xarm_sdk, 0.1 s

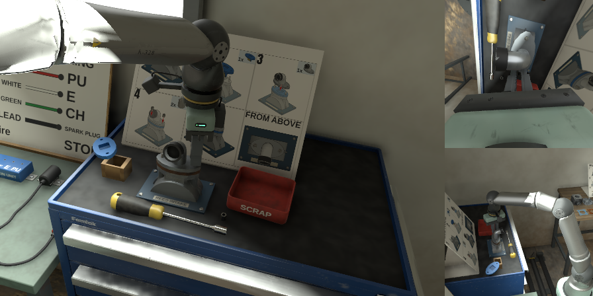R 462 -310 101, 0 0 -100, 96 30 0, 9. Camera -94 -447 522, 81 13 -57, 23 -97 11
arm.set_servo_cartesian([461.6, -309.5, 100.7, -180.0, -0.2, 107.2])
arm.set_gripper_position(70)

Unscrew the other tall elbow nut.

arm.set_servo_cartesian([461.6, -309.5, 100.5, -180.0, -0.2, 126.2])
arm.set_gripper_position(147)
